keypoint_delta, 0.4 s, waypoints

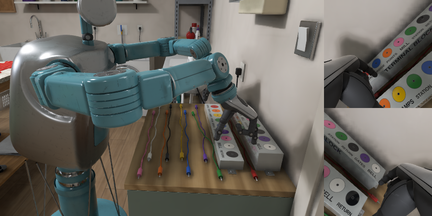R 211 334 603, -9 100 1, 99 9 -7, 62, tips 15 -6 124, 16 99 125, 6 44 74. L 235 337 940, -9 100 1, -99 -9 7, 62, tips 15 6 124, 16 -99 125, 6 -44 74. Base. Camera 436, 0 37 93, 100 0 0

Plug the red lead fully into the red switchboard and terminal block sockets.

R501513499494499500502501500t500499501i500500500m500500500 L500511501496499498505500498t500501501i500500500m500500500 B500500500
